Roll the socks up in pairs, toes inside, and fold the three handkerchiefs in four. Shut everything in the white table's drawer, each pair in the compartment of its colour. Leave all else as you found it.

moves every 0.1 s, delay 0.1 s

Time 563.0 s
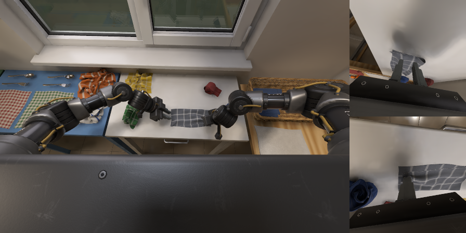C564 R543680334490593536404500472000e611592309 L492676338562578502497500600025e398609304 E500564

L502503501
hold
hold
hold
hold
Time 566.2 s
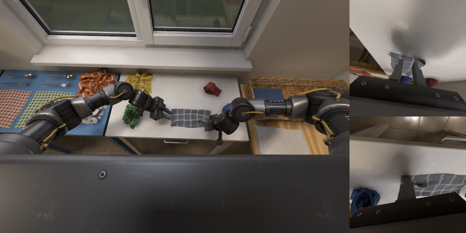C564 R544682328490593536404500472000e614594306 L493678339564577498503500600025e400609305 E500564

R508484498
R507484498
R507485498
R507485499
R504491500e502491504
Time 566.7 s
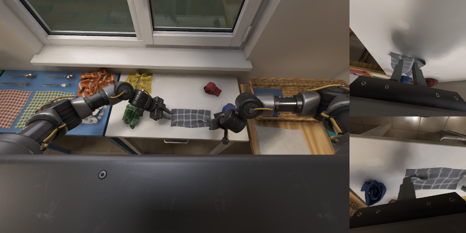C564 R548675327490593536404500472000e617590306 L493678339564577498503500600025e400609305 E500564

R502497500
hold
hold
R497502502
R493504504
R490507506
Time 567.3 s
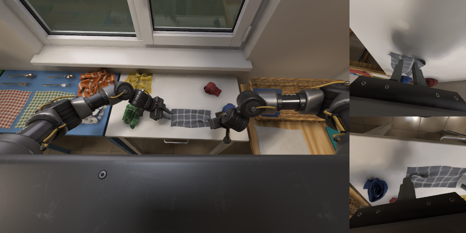C564 R549672327490593536404500472000e618588307 L493678339564577498503500600025e400609305 E500564

R489508508
R490510508
R491511507
R493513507
R495513506
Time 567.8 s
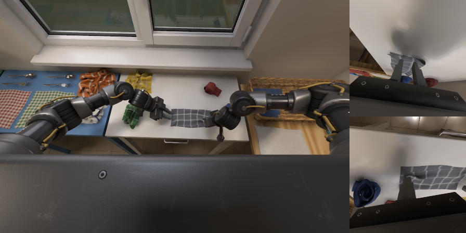C564 R544677330490593536404500472000e613591309 L493678339564577498503500600025e400609305 E500564

R496511504
R498507503
R499504501
hold
R500500500
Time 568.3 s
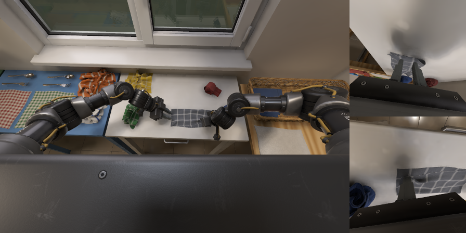C564 R542682333490593536404500472000e610594308 L493678339564577498503500600025e400609305 E500564

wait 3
R500501500
hold
R500502499
R500500500
hold
hold
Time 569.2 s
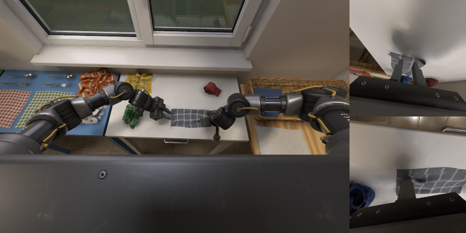C564 R542683333490593536404500472000e611594308 L493678339564577498503500600025e400609305 E500564

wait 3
R500501500
hold
R501501497
R501501495
R502501493
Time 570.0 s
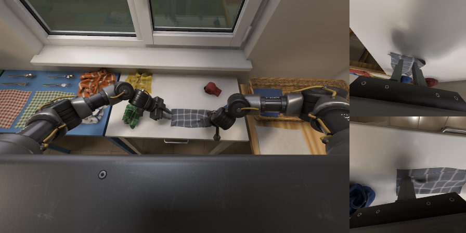C564 R542682333490593536404500472000e611594308 L493678339564577498503500600025e400609305 E500564

R502501493
R502501493
R502501493
R502501493
R501501493
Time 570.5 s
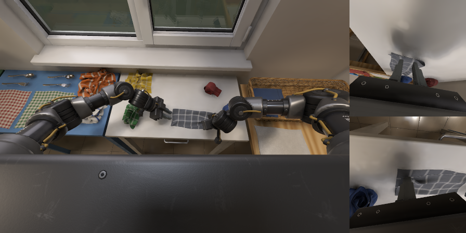C564 R543682329490593536404500472000e612595306 L493678339564577498503500600025e400609305 E500564

R501501493
R501501493
R501501495
hold
hold
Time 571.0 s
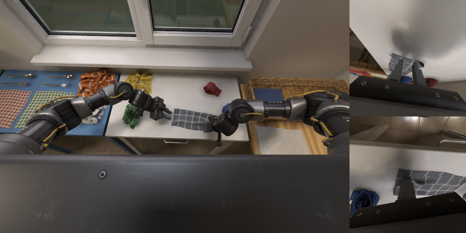C564 R543682326490593536404500472000e613596305 L493678339564577498503500600025e400609305 E500564

hold
R500492500500495500500
R500485500499491499510
R501484501499487499507
R500489501498484499509
R500494500498483499500e507487503
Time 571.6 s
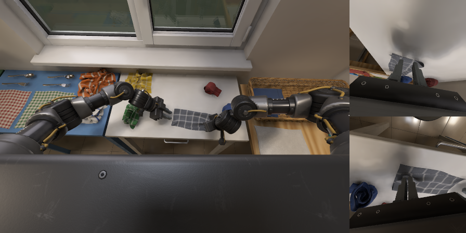C564 R544678326486593534408501461010e615592306 L493678339564577498503500600025e400609305 E500564

R500496501499483499500e506488503
R501497501499483499500
R501497501499483499504
R501497501499482499500
R501498501499483499500
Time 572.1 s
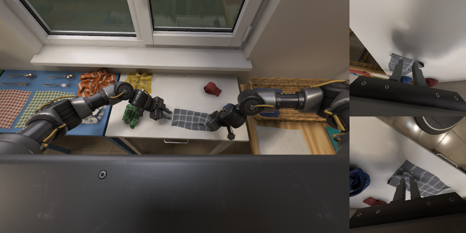C564 R544675327479594526425501434012e618586307 L493678339564577498503500600025e400609305 E500564

R501498501499483499500
R501498501499483499504
R501498501499483499500
R501499502499482499500
R501500502499483498500e497492507
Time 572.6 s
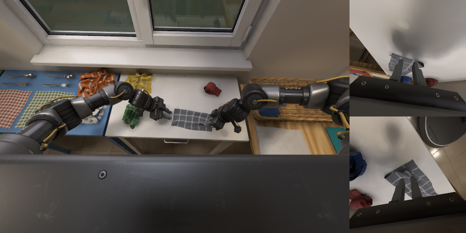C564 R544674327474595516450501413016e620583308 L493678339564577498503500600025e400609305 E500564

R502500502499483498505
R502499502499483499500
R502499501499483499500
R502500502499487499500
R501500501500491499500
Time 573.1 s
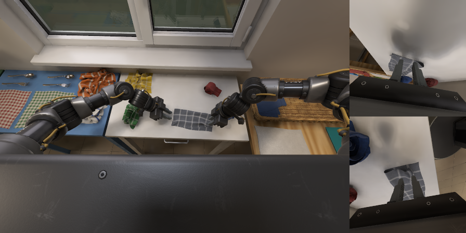C564 R545674328473596506480500402021e618579311 L493678339564577498503500600025e400609305 E500564

R500500500500495500500
hold
hold
hold
R499504501500500498504
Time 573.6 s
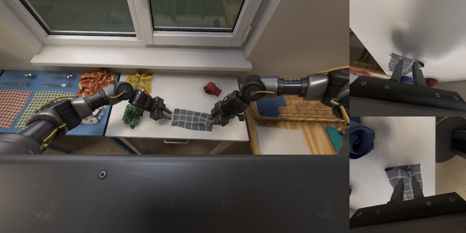C564 R546674329472596503489500401021e618578312 L493678339564577498503500600025e400609305 E500564

R497508502500500497508
R494511502499500495500
R494513503499499494510
R495511502499499495500e482503510
R496507501500500497500e488501507
